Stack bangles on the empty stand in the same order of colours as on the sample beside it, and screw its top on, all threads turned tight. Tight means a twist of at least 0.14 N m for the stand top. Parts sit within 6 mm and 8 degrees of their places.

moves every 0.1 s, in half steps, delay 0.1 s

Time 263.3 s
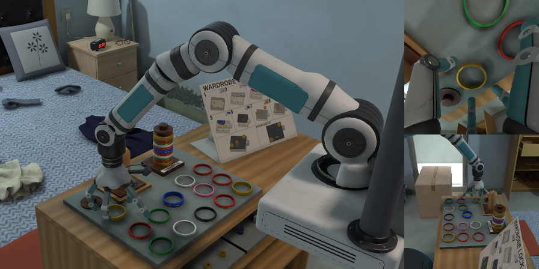C527 R449711539500600500427500431090t500447647i613464629m531543646r469543646l387464629e515575511

R503524500t500511500m494491500r507491500
R504512498t500511500m494491500r506491500
Rt500503499i499500501m497497500r502497500l501500501
Rt500508498i495501504m495494499r504495499l505501504
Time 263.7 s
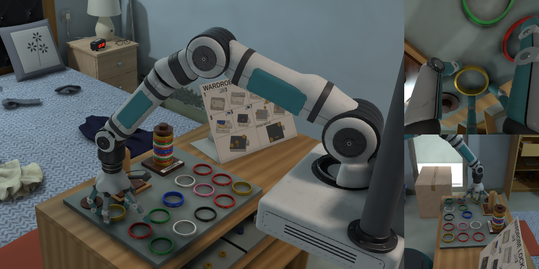C527 R449715539500600500428500431070t500457647i613464629m526535647r475534647l387464629e514579511

Rt500510497i494502505m494492498r505493498l506502505
Ri494502505l506502505
Ri494502505r506494498l506502505
R506504500i494502505l506502505
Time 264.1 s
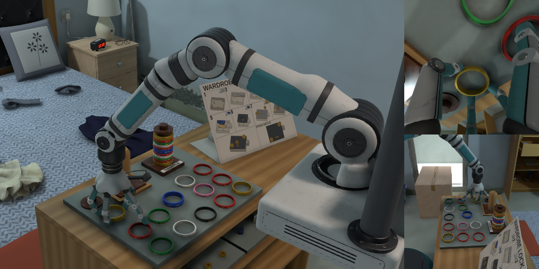C527 R448715539500600500427499431066t500460646i607465634m525534646r475533646l393465634e514579511

R506488503i494502504l506502504
R506464505i494502504l506502504
R503434511i494502504m494494498l506502504
R505416518i493502504l507502504
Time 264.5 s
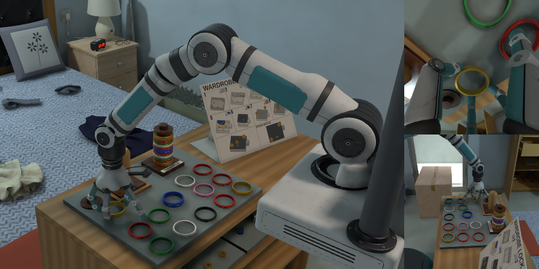C527 R449710540500600500427500431066t500460646i599468640m525534646r476533646l401468640e515576511

R503410530i493502504l507502504
R503410538
R503414547i495502502l505502502
R505418554
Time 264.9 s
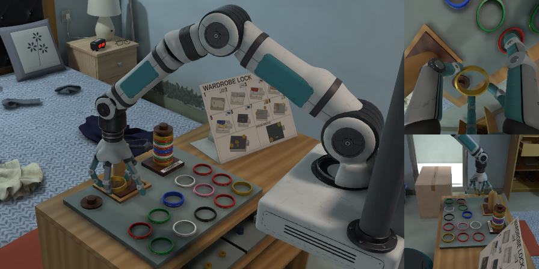C527 R449691547500600500427500431066t500460646i592470644m524534646r476533646l408470644e521566511

R504426561
R504434569
R503446576
R504460578
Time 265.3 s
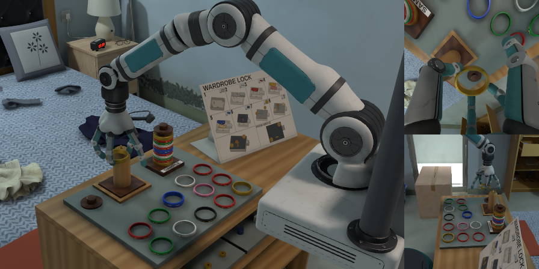C527 R449675561500600500427500431066t500460646i589471645m524534646r476533646l411471645e525562515

R505482568
R505500554
R504510534
R503514517
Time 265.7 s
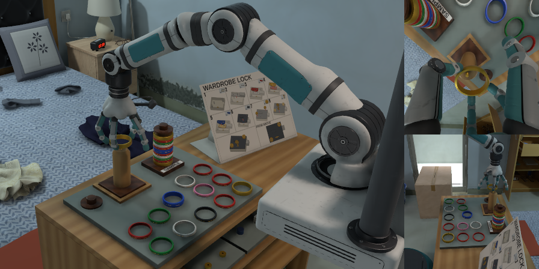C527 R450673575501600500427500431066t500460646i589471645m524534646r476533646l411471645e526566522

R503508506
R503502500
hold
hold
R501510501
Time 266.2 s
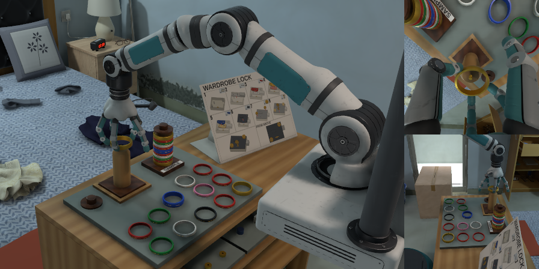C527 R450674576500600500427500431066t500460646i589471645m524534646r476533646l411471645e526569523

R502524504
R502534504
R503540503
R503548500
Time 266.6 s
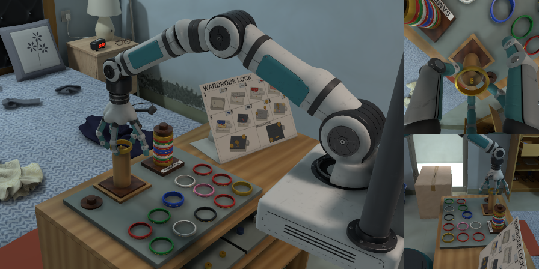C527 R450679577500600500427500431066t500460646i589471645m524534646r476533646l411471645e525572524

R503558500
R503564500m493494497r506495498
R503564500
R503550500
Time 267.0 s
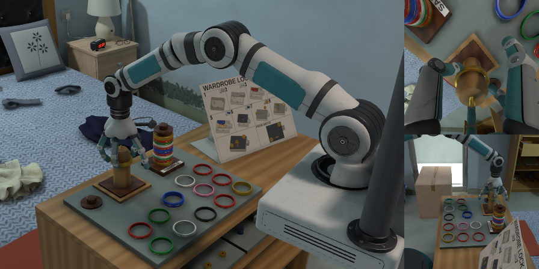C527 R450692577501600500427500431066t500460646i589471645m524534646r476533646l411471645e522579526

R503534500
R503514500
hold
hold
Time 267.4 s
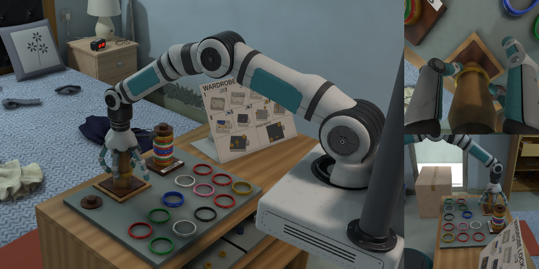C527 R450701577501600500427500431065t500460646i589471645m524534646r476533646l411471645e521585527

hold
R503500500t500505499m495495499r505496499
Rt500502500m498498500r502499500
Rt500499500m500501500r500501500
hold
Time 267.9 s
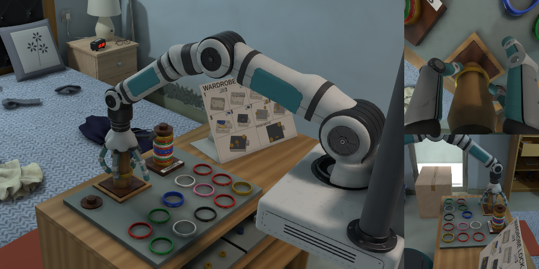C527 R450701577500600500427500431067t500459647i589471645m524534646r476533646l411471645e521585527

Rm500501500r499501500
R503494500t500499500m501501500
R503478500t500497500i502499499m502502500r498502500l498499499
R503456500t500492500i509497496m504505500r496505500l491497496
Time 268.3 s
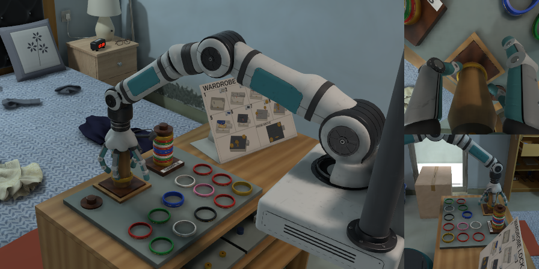C527 R450700577500600500427500431069t500458646i589471645m525536646r475534646l411471645e521584527

R503428500t500490500i513496493m506508500r494508500l487496493
R504406496t500491500i513496492m506507500r495508500l487496492
R510406474500506500500i512496491l488496491
R522422447500514500500i511496491m502502500l489496491
